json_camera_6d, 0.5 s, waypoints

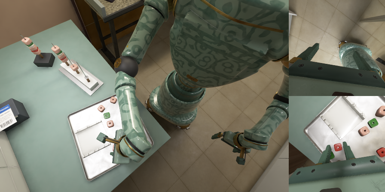R -125 211 557, -48 34 81, 3 -92 40, 38. L 424 254 719, -5 41 91, -84 -51 19, 110. Base. Camera 1413, 5 -41 -91
{"right": {"position": [-0.125, 0.211, 0.557], "rotation": [-0.874, -0.220, -0.432, 0.031, -0.915, 0.402], "gripper": 0.038}, "left": {"position": [0.424, 0.254, 0.719], "rotation": [-0.543, 0.756, -0.365, -0.839, -0.512, 0.186], "gripper": 0.110}, "base": [0.000, 0.000, 0.000]}

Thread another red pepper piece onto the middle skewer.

{"right": {"position": [-0.126, 0.229, 0.594], "rotation": [-0.879, -0.218, -0.424, 0.028, -0.912, 0.409], "gripper": 0.038}, "left": {"position": [0.423, 0.253, 0.719], "rotation": [-0.543, 0.756, -0.365, -0.839, -0.512, 0.186], "gripper": 0.110}, "base": [0.000, 0.000, 0.000]}
